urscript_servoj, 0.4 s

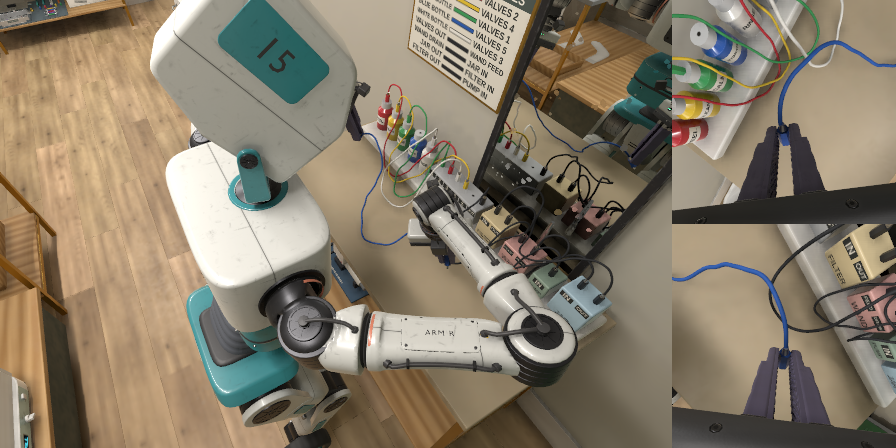R joints 103 39 -101 123 75 -81 36, 453 -132 149, 37 -1 -93, 71 -64 29, 13. L joints 104 74 -97 115 84 -78 -10, 480 342 182, 35 -2 -94, -74 -62 -26, 13. Torso joints 331. Base. Camera -33 -473 942, 29 55 -78, 88 -48 -1
servoj([1.7900, 0.6848, -1.7597, 2.1446, 1.3017, -1.4068, 0.6238]) # right
rq_move(228) # right
servoj([1.8150, 1.2845, -1.6844, 2.0123, 1.4660, -1.3699, -0.1673]) # left
rq_move(228) # left
set_torso([0.331])
set_base([0.000, 0.000, 0.0000])

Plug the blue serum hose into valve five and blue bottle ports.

servoj([1.7072, 0.5281, -1.7146, 2.0859, 1.0709, -1.3524, 0.9797]) # right
rq_move(254) # right
servoj([1.7431, 1.3020, -1.6453, 1.9329, 1.4501, -1.1231, -0.0517]) # left
rq_move(254) # left
set_base([0.000, 0.000, -0.0003])
